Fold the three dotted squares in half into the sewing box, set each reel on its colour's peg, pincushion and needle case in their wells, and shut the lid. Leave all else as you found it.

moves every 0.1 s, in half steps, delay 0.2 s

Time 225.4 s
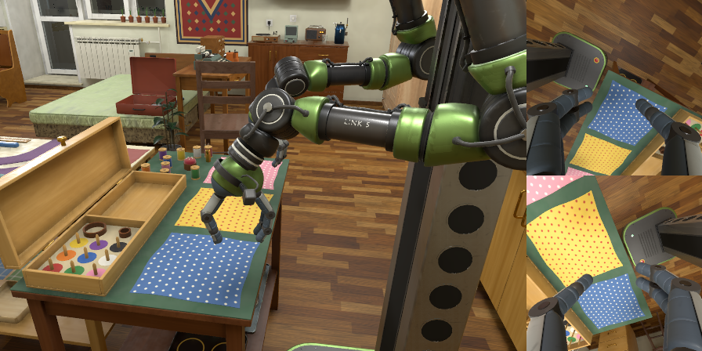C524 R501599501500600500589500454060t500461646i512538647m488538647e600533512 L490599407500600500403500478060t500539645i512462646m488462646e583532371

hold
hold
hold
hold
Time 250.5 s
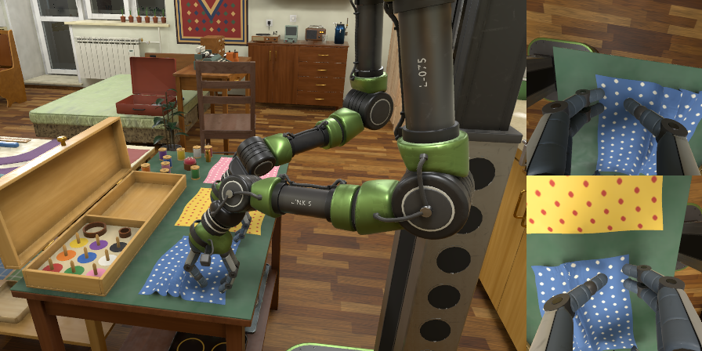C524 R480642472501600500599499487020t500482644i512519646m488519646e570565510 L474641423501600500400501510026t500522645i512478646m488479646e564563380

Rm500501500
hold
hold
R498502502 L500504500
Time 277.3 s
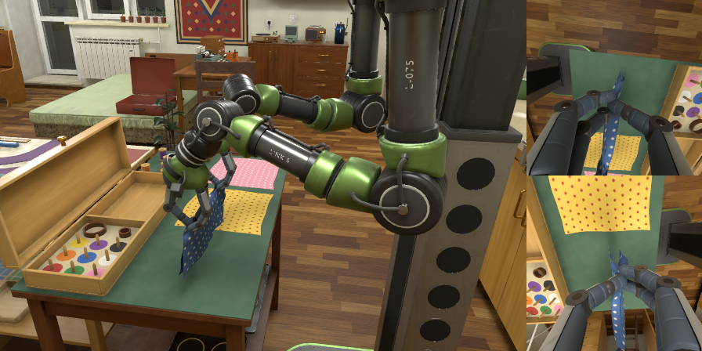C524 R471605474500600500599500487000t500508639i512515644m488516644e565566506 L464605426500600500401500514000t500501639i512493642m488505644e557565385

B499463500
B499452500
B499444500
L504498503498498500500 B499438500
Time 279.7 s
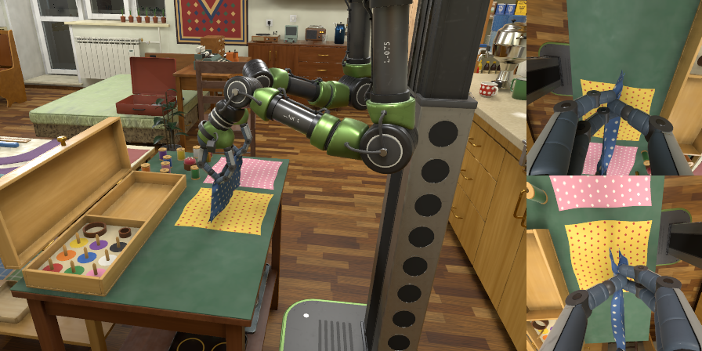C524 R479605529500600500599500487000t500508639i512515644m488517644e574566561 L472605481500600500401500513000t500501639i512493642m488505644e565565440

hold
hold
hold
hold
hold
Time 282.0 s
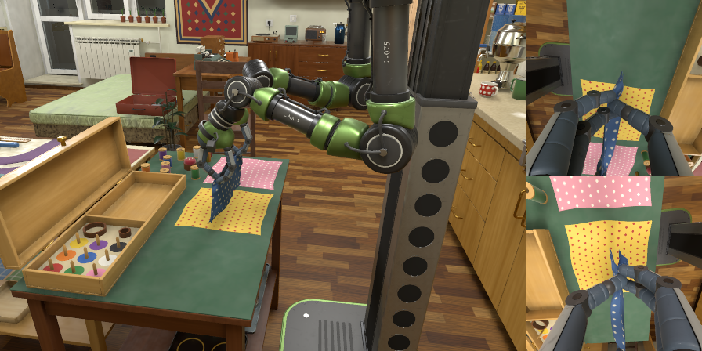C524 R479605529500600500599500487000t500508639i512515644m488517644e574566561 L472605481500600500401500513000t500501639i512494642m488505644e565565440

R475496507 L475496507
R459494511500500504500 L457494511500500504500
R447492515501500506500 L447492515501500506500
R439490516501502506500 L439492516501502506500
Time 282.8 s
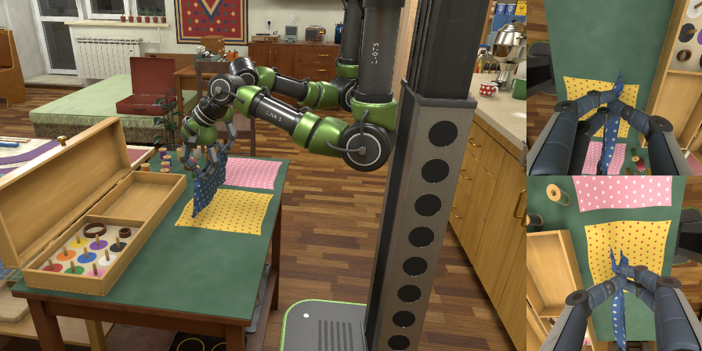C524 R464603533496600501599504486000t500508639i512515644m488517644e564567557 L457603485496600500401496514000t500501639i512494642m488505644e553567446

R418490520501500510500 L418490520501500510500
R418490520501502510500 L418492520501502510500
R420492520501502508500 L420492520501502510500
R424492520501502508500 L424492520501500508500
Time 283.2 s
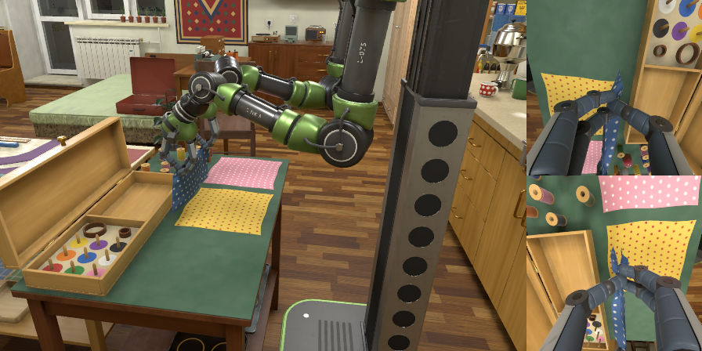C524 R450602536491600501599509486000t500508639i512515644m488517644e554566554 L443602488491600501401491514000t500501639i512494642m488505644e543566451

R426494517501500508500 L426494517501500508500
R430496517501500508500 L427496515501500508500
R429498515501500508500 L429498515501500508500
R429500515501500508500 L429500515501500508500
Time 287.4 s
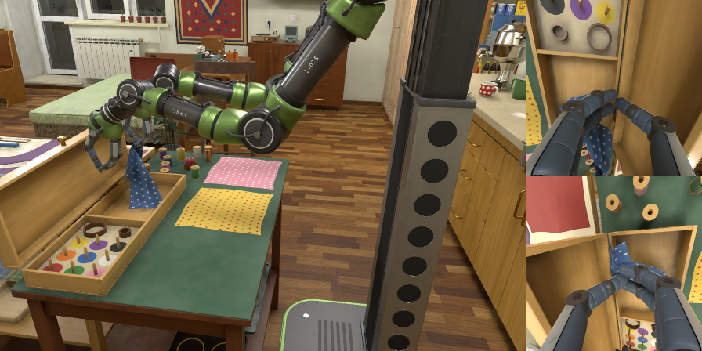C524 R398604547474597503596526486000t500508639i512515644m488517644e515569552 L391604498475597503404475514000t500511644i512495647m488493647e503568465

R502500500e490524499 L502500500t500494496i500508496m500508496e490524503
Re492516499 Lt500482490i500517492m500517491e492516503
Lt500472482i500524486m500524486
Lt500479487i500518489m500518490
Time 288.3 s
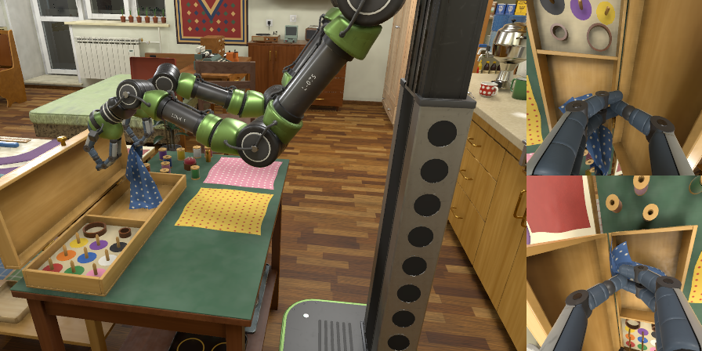C524 R398604547474597503596526486000t500508639i512515644m488517644e514574551 L391604498475597503404475514000t500504640i512502644m488501644e502573465

R502500502 L504502501i500494502m500494502
R502500504498500500500 L511506505501498496500i500492502m500494502
R503502506 L516514512503496494500t500505502i500489502m500491502
R503502510496498499500 L520518516505494491500i500489501m500491501
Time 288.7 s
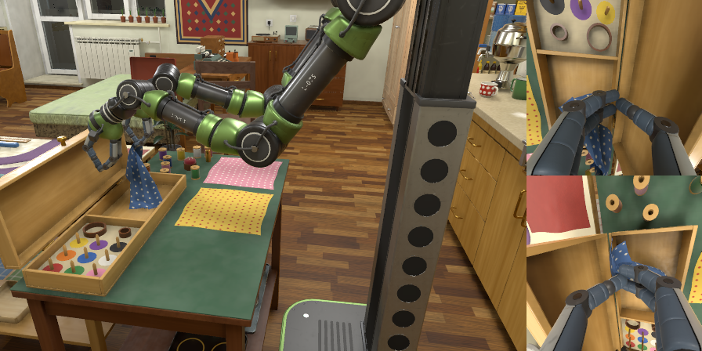C524 R398604547474597503596526486000t500508639i512515644m488517644e514574551 L391605498475597503404475514000t500512643i512497646m488495646e502573465

R503504512494498499500 L523524521505492489500t500506501i500489500m500490500
R506504513494498499500 L525528523505492489500t500504501i500493500
R505506511494498501500 L523530523502492488500t500505501i500494500m500493500
R505504511494498501500 L519530524503490490500i500496500
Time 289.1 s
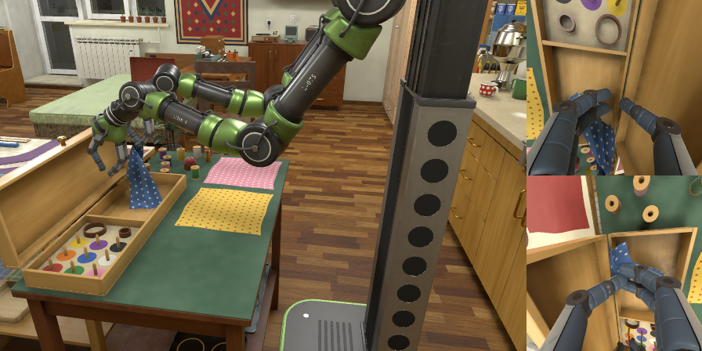C524 R398605548475597500596525486000t500508639i512515644m488517644e514574553 L395609502481598505402481509016t500518645i512484647m488485647e502574466

R503504510 L515532522503490490500t500504500i500495500m500495500
R503502508496500499500 L511534523501490490500t500503500
L507538521501490490500t500504500i500496500m500496500
L505542522501490490500
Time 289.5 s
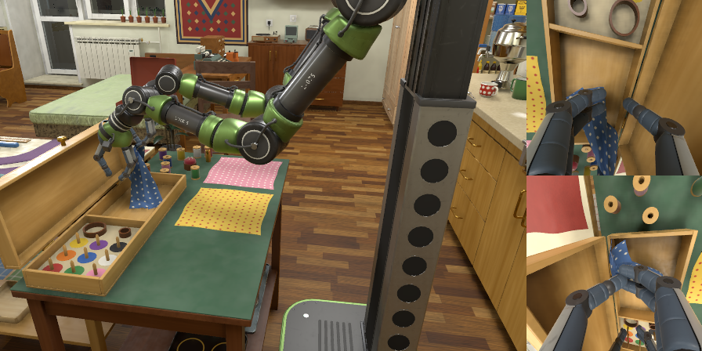C524 R399606550475597497596525486000t500508639i512515644m488517644e515575554 L398615506487599505401487503025t500522645i512479647m488479647e502573468

L503548522501490490500t500504500i500496500m500496500
L503548522499490490500
L503550522499490492500t500504500i500496500m500496500
L504550520499490492500
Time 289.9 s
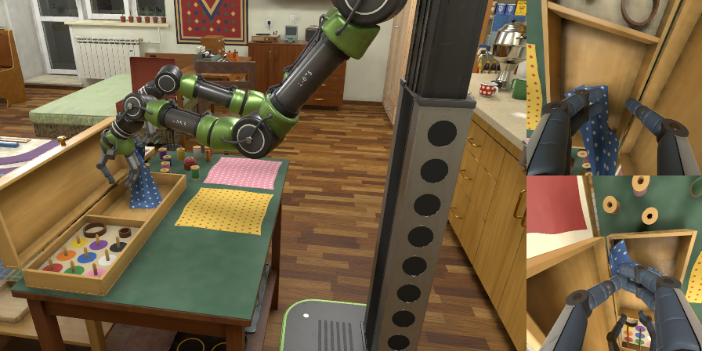C524 R399606550475597497596524486000t500508639i512515644m488517644e514575554 L398622509492600505400492498032t500525645i512476647m488476647e500571471

L504548520499490492500t500503500i500496500m500496500
L504542518499492492500
L502536516499492494500t500503500
L503530512500494496500t500502500
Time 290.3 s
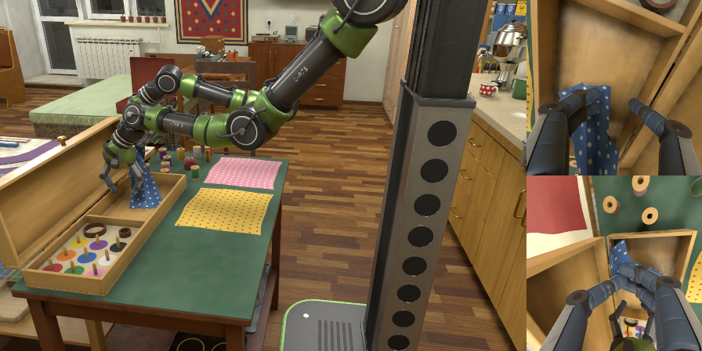C524 R399606550475597497596524486000t500508639i512515644m488517644e514575554 L398630513497600504400497492040t500529645i512472647m488472647e496567474

L503522508500496496500
R502498500 L504512503500498498500
hold
hold
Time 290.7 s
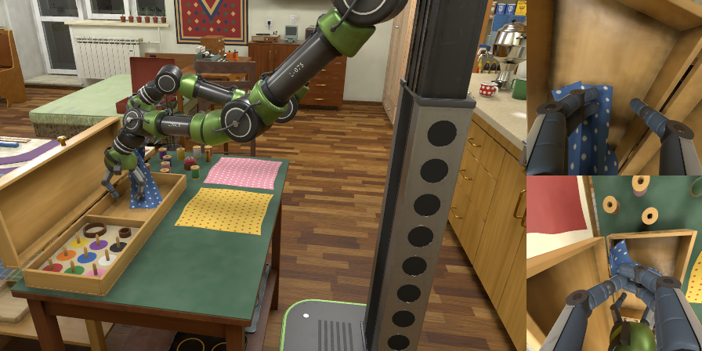C524 R399606550475597497596524486000t500508639i512515644m488517644e514575554 L398636515500600503401501489043t500531645i512471647m488471647e493563477

hold
L502500504
L501502508t500499500
L502504514
L502504518
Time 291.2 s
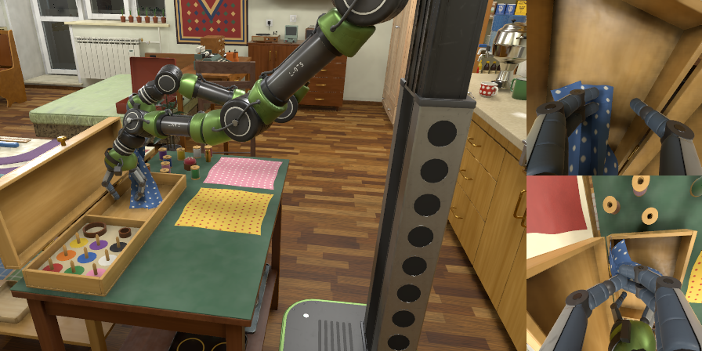C524 R399606550475597497596524486000t500508639i512515644m488517644e514575554 L399636515500600503401501489043t500531645i512471647m488471647e492562477

L502506518
L502508516
L503512512
L503514508
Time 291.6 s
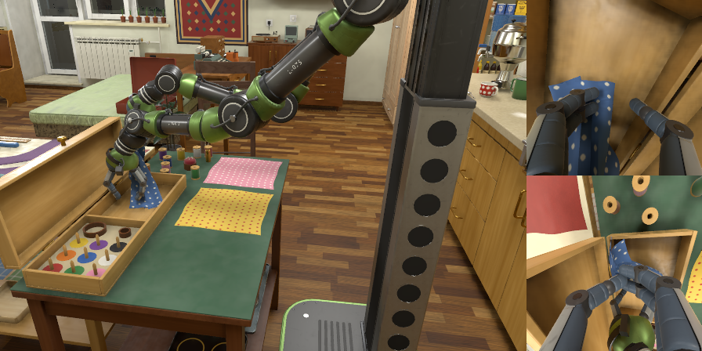C524 R399606551475597497596524486000t500508639i512515644m488517644e514575554 L399637518500600503401501489042t500530645i512471647m488471647e491561479

L503518506
L502520504
L502518504
L502514502
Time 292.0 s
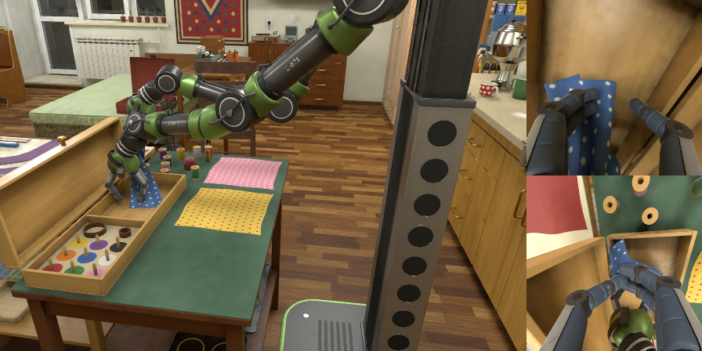C524 R399606550475597497596524486000t500508639i512515644m488517644e514575554 L399641520500600503401501489042t500530645i512471647m488471647e488557481

hold
hold
hold
L504500498
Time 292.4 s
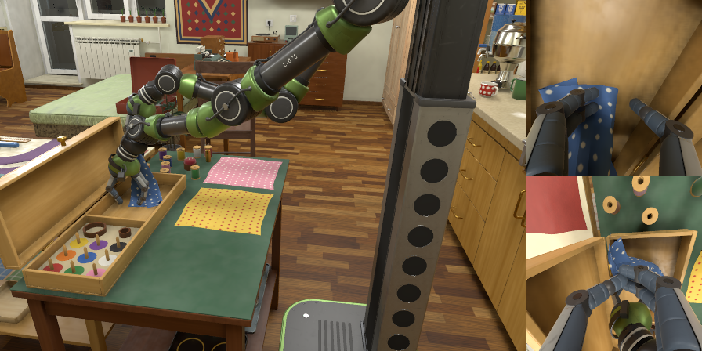C524 R399606551475597497596524486000t500508639i512515644m488517644e514575554 L398643521500600503401501489042t500530645i512471647m488470647e487555482

hold
hold
Li500500499
Lm500501499
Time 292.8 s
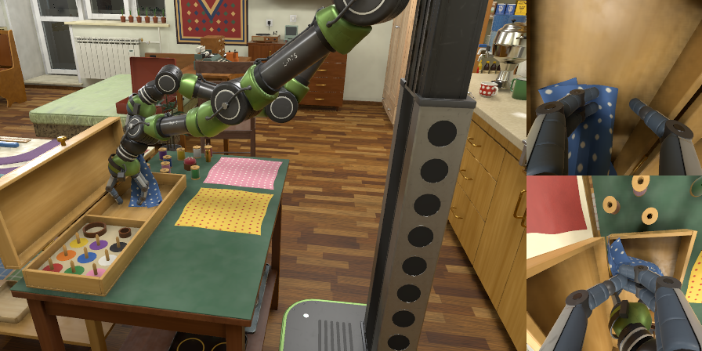C524 R399606550475597497596524486000t500508639i512515644m488517644e514575554 L398643521500600503401501489042t500530645i512471647m488470647e487555482

Lt500501500
hold
hold
hold
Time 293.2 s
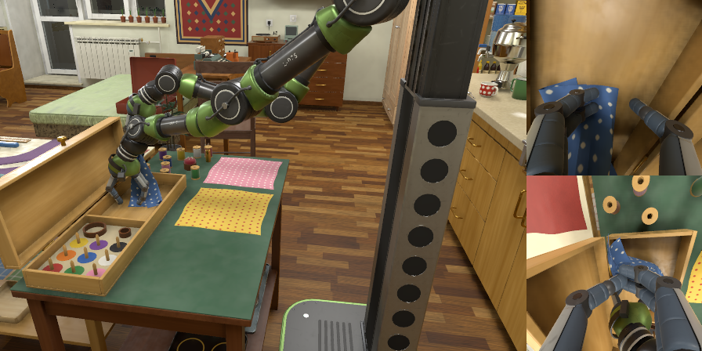C524 R399606551475597497596524486000t500508639i512515644m488517644e514575554 L398643521500600503401501489042t500530645i512471646m488471646e487555482

Li500500501m500500501
Lm500499501
hold
hold
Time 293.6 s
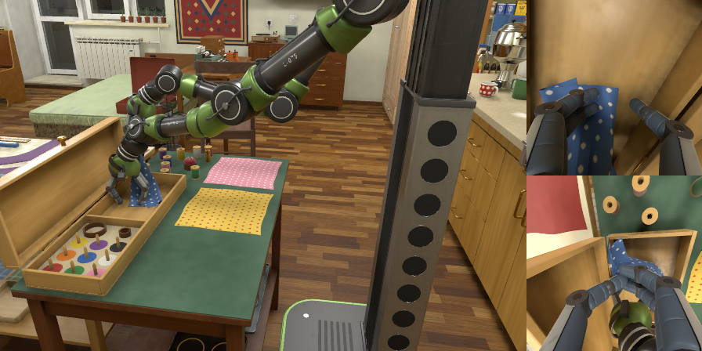C524 R399606550475597497596524486000t500508639i512515644m488517644e514575554 L398643521500600503401501489042t500530645i512471646m488471646e487555482

hold
hold
hold
hold
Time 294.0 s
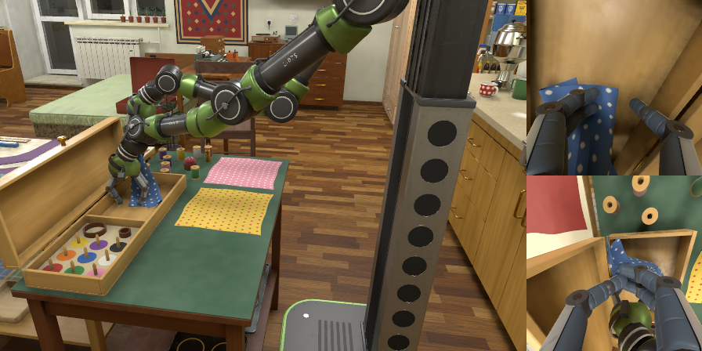C524 R399606551475597497596524486000t500508639i512515644m488517644e514575554 L398643521500600503401501489042t500530645i512471647m488471646e487555482

hold
Lt500499500i500502500m500501500
Lt500495500i500505500m500505500
hold
Lt500495500i500505500m500505500
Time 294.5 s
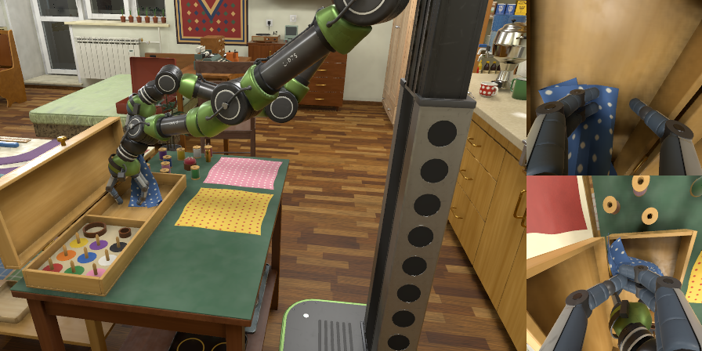C524 R399606550475597497596524486000t500508639i512515644m488517644e514575554 L398643521500600503401501489040t500529645i512472647m488472646e487555482

Lt500495500i500505500m500505500
Lt500495500i500505500m500504500
Lt500495500i500505500m500504500
Lt500495500i500505500m500504500
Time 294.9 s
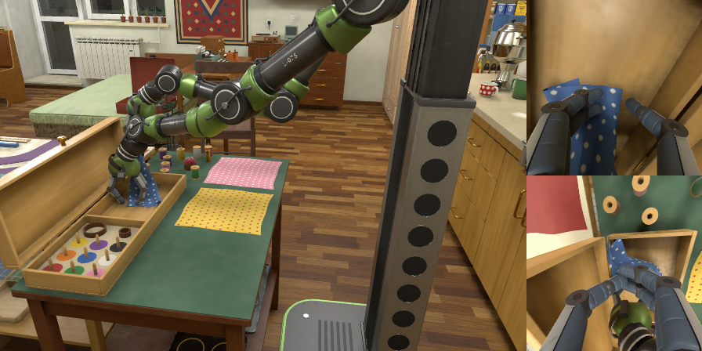C524 R399606551475597497596524486000t500508639i512515644m488517644e514575554 L398643521500600503401501489029t500523645i512477646m488477646e486555482

Lt500495500i500505500m500504500
Lt500495500i500505500m500504500
Lt500495500i500504500m500504500
Lt500495500i500504500m500504500
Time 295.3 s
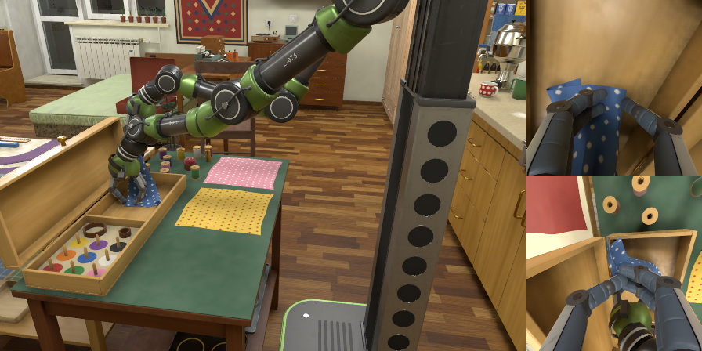C524 R399606551475597497596524486000t500508639i512515644m488517644e514575554 L398643521500600503401501489017t500517645i512483646m488482646e487555482

Lt500495500i500504500m500504500
Lt500495500i500504500
Lt500495500i500504500m500504501
Lt500495500i500505500
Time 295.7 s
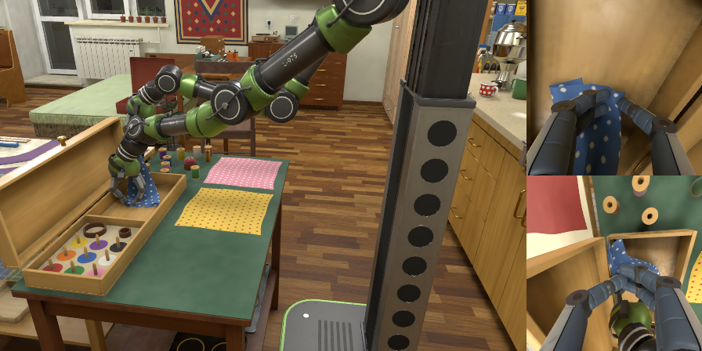C524 R399606551475597497596524486000t500508639i512515644m488517644e514575554 L398643521500600503401501489008t500512646i512487646m488486646e487555482

Lt500494500m500504500
Lt500494500i500505500m500506500
Lt500494500i500505500
Lt500494499i500506500m500506500
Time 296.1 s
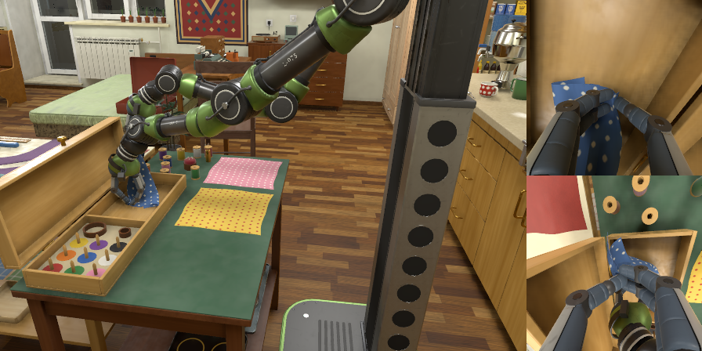C524 R399606550475597497596524486000t500508639i512515644m488517644e514575554 L398643521500600503401501489000t500507646i512491647m488489647e487555482

Lt500498499i500507499m500507499
Li500502499m500508499
Lm500508499
Lt500494497i500505498m500504498
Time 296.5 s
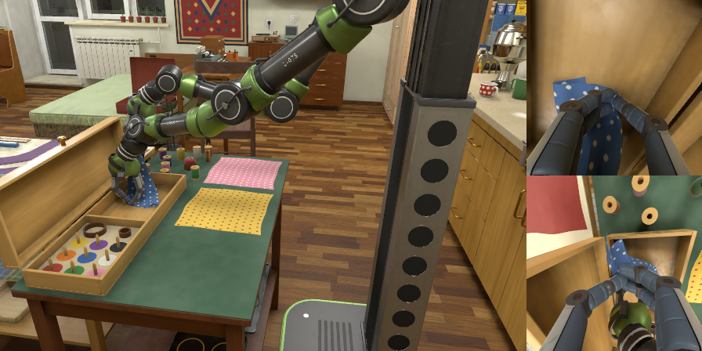C524 R399606550475597497596524486000t500508639i512515644m488517644e514575554 L398643521500600503401501489000t500507647i512492648m488492648e487555482

Rm500481492 Lt500482491i500515494m500512494
Lt500471482i500523488m500520488
Rt500517488 Lt500467477i500527485m500525485
Li500525485
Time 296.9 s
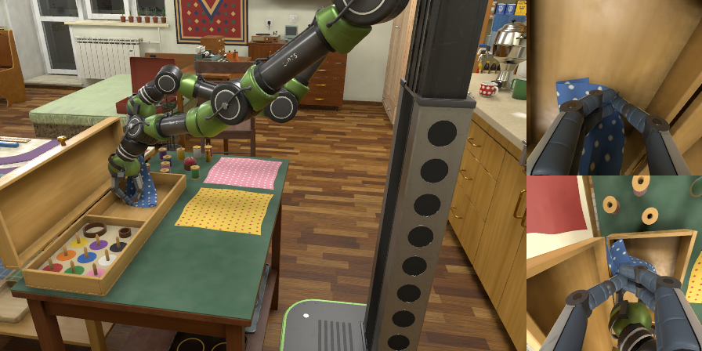C524 R399606550475597497596524486000t500509639i512515644m488517645e514575554 L398643521500600503401501489000t500505646i512495647m488494647e487555482

hold
Ri500482492 L506500497
Rm500480492
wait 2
Rt500517488 L504490498t500470479i500524486m500523486
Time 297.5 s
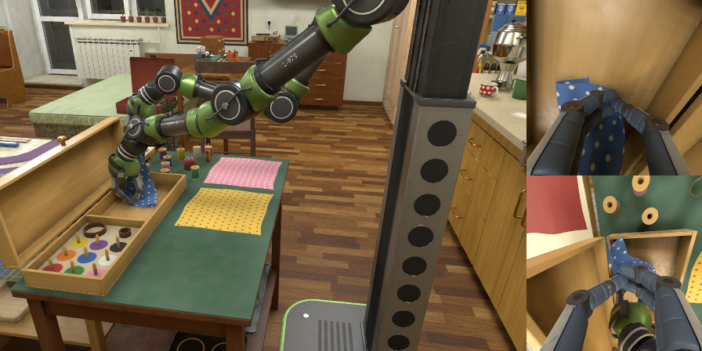C524 R399606551475597497596524486000t500509639i512515644m488517645e514575554 L398643521500600503401501489000t500505645i512495646m488495646e487555482

L504482498t500479487i500516491m500516491
L504472498t500498497i500501498m500501498
Ri500481492 L504468498t500505500i500496500m500497500
L506470497t500513500i500488500m500489500
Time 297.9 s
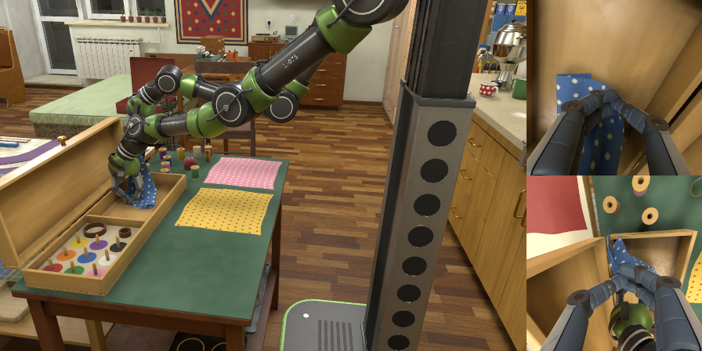C524 R399607551475597497596524486000t500509639i512515644m488517645e514575554 L398641520500600503401501489000t500505645i512495646m488494646e488557482

Rm500479491 L506474497t500509501i500492501m500493501
R502496498 L506476497t500513501i500488501m500488501
R502494498 L508478497t500504500i500496500m500495500
R502492498 L510478497500502500500t500510500i500489500m500489500
